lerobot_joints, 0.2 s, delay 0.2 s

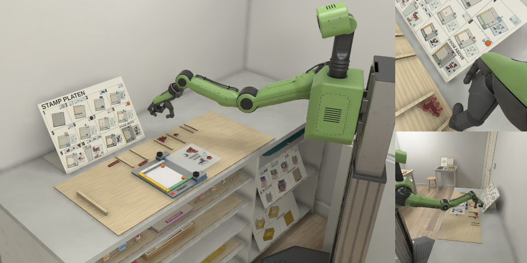R joints 61 -1 46 -70 -2, 765 -144 112, 0 -2 -100, 100 5 0, 26, tips 17 18 107, 16 75 108, 6 43 74, -10 40 66. Torso joints 650. Base. Camera 84 1562 1067, 25 -84 -49, -96 -29 2
{"j1.pos": 60.7, "j2.pos": -0.9, "j3.pos": 46.4, "j4.pos": -69.9, "j5.pos": -2.3, "grip.pos": 27, "thumb_x.pos": 16.5, "thumb_y.pos": 18.1, "thumb_z.pos": 106.9, "index_x.pos": 16.2, "index_y.pos": 75.5, "index_z.pos": 107.7, "middle_x.pos": 6.0, "middle_y.pos": 43.3, "middle_z.pos": 74.2, "ring_x.pos": -9.8, "ring_y.pos": 39.8, "ring_z.pos": 66.3, "t1.pos": 649.8, "forward.pos": 0.0, "left.pos": 0.0, "turn_left.pos": 0.0}

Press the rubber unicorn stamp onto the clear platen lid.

{"j1.pos": 60.8, "j2.pos": -0.9, "j3.pos": 47.1, "j4.pos": -70.8, "j5.pos": -2.3, "grip.pos": 27, "thumb_x.pos": 16.1, "thumb_y.pos": 17.9, "thumb_z.pos": 106.9, "index_x.pos": 15.6, "index_y.pos": 76.0, "index_z.pos": 107.4, "middle_x.pos": 6.0, "middle_y.pos": 43.4, "middle_z.pos": 74.3, "ring_x.pos": -9.8, "ring_y.pos": 39.8, "ring_z.pos": 66.4, "t1.pos": 605.9, "forward.pos": 0.0, "left.pos": 0.0, "turn_left.pos": 0.0}
